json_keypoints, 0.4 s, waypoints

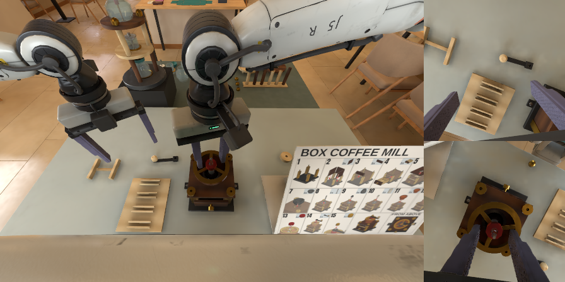R 326 2 201, 0 0 -100, -26 97 0, 48. L 379 231 179, 0 0 -100, 50 -87 0, 121. Base. Head 0 54. Camera 143 0 537, 58 0 -81, 0 -100 0
{"right": {"points": [326.3, 2.0, 320.7, 335.0, -31.0, 200.6, 317.5, 35.0, 200.7]}, "left": {"points": [379.1, 230.9, 298.6, 413.9, 170.1, 178.5, 343.8, 291.9, 178.7]}, "base": [0.0, 0.0, 0.000], "head": [-0.002, 0.949]}

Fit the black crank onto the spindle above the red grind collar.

{"right": {"points": [322.0, -36.3, 374.9, 330.5, -69.3, 254.9, 313.0, -3.3, 254.9]}, "left": {"points": [379.0, 231.0, 298.6, 413.8, 170.1, 178.6, 343.7, 291.9, 178.7]}}
